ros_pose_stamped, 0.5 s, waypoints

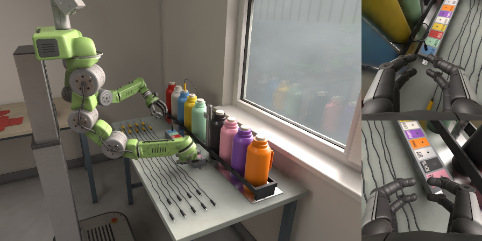R 526 -198 53, 38 61 -70, 91 -39 15, 20, tips 18 -18 131, 18 18 130, -18 18 131, -18 -18 131. L 555 250 137, 39 -58 -71, -90 -39 -18, 21, tips 19 18 146, 18 -19 146, -18 -19 147, -18 18 147. Base. Camera -20 -1279 791, 39 83 -39, 91 -42 -1
right_pose: {position: {x: 0.5256, y: -0.1982, z: 0.0526}, orientation: {x: -0.753, y: -0.530, z: -0.359, w: 0.152}}
right_gripper: {position: 0.0195}
right_thumb: {thumb_x: 0.0182, thumb_y: -0.0176, thumb_z: 0.1307}
right_index: {index_x: 0.0184, index_y: 0.0179, index_z: 0.1303}
right_middle: {middle_x: -0.0184, middle_y: 0.0176, middle_z: 0.1306}
right_ring: {ring_x: -0.0184, ring_y: -0.0181, ring_z: 0.1305}
left_pose: {position: {x: 0.5546, y: 0.2496, z: 0.1370}, orientation: {x: 0.755, y: -0.535, z: 0.356, w: 0.133}}
left_gripper: {position: 0.0206}
left_thumb: {thumb_x: 0.0187, thumb_y: 0.0181, thumb_z: 0.1465}
left_index: {index_x: 0.0184, index_y: -0.0185, index_z: 0.1461}
left_middle: {middle_x: -0.0184, middle_y: -0.0186, middle_z: 0.1466}
left_ring: {ring_x: -0.0184, ring_y: 0.0183, ring_z: 0.1468}
base: {forward: 0.0000, left: 0.0000, turn_left: 0.000}

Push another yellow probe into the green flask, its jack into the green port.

right_pose: {position: {x: 0.5018, y: -0.3842, z: 0.0343}, orientation: {x: -0.740, y: -0.659, z: -0.122, w: 0.053}}
right_thumb: {thumb_x: 0.0183, thumb_y: -0.0179, thumb_z: 0.1307}
right_index: {index_x: 0.0184, index_y: 0.0182, index_z: 0.1305}
right_middle: {middle_x: -0.0184, middle_y: 0.0186, middle_z: 0.1309}
right_ring: {ring_x: -0.0184, ring_y: -0.0186, ring_z: 0.1308}
left_pose: {position: {x: 0.5188, y: 0.3079, z: 0.0700}, orientation: {x: 0.733, y: -0.669, z: 0.116, w: 0.043}}
left_gripper: {position: 0.0208}
left_thumb: {thumb_x: 0.0187, thumb_y: 0.0188, thumb_z: 0.1466}
left_index: {index_x: 0.0184, index_y: -0.0191, index_z: 0.1464}
left_middle: {middle_x: -0.0184, middle_y: -0.0185, middle_z: 0.1463}
left_ring: {ring_x: -0.0184, ring_y: 0.0189, ring_z: 0.1469}
base: {forward: -0.0001, left: -0.0001, turn_left: 0.000}
